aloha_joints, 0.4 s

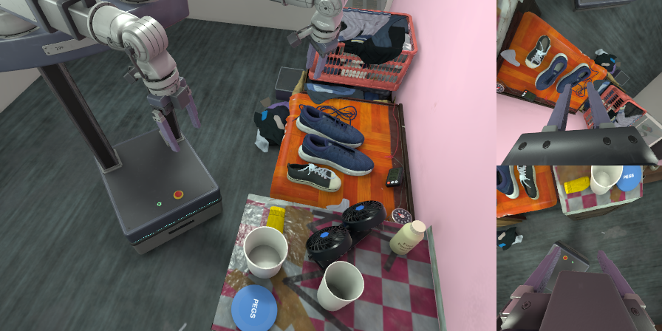R joints -25 66 42 2 -82 -4, 535 71 389, 11 10 -99, 49 -87 -3, 74. L joints 28 98 79 -16 -97 58, 504 484 397, -24 18 -95, -97 4 25, 30. Torso joints 715. Camera 1034 -57 912, -52 31 -80, 53 85 -1
[0.489, 0.098, 0.079, -0.275, -1.696, 1.004, 0.37, -0.442, 0.066, 0.042, 0.041, -1.433, -0.066, 0.93, 0.715]

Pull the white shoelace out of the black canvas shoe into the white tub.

[0.331, 0.133, 0.115, -0.349, -1.794, 1.719, 0.37, -0.529, 0.044, 0.019, 0.041, -1.377, -0.169, 0.93, 0.715]
